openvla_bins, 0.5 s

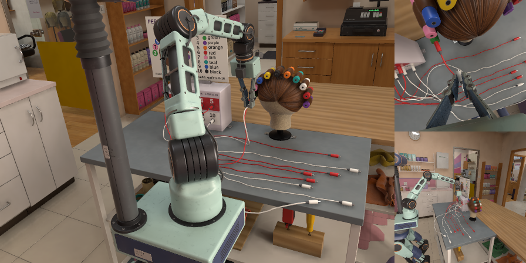R 204 -115 1340, 17 82 54, 83 18 -53, 12. Base. Camera 702, -8 -90 -43

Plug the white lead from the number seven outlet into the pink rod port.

108 111 130 126 110 117 0 128 128 128
